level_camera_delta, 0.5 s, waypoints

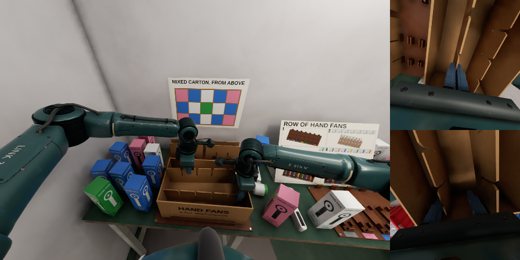R 163 483 272, 0 100 0, 7 0 100, 53. L -24 451 338, 1 100 0, -3 0 -100, 2. Base. Head 5 36. Camera 576, 0 59 81, 100 0 0

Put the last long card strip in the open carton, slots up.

R501500500 L500528494505505500498 B500500500
